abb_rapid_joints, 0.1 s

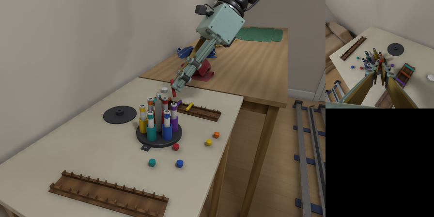R joints 28 41 122 79 40 -132, 732 -134 141, 40 50 -77, 56 -80 -23, 9. Torso joints 147. Camera 497 432 407, 40 -77 -50, -89 -45 -2
MoveAbsJ [28.0,40.9,121.6,79.1,39.6,-131.6], vmax, fine, tool0;
g_MoveTo 9.1;
Set_torso [147.0];

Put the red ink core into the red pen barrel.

MoveAbsJ [28.2,41.3,122.5,83.9,42.8,-150.1], vmax, fine, tool0;
g_MoveTo 0.4;
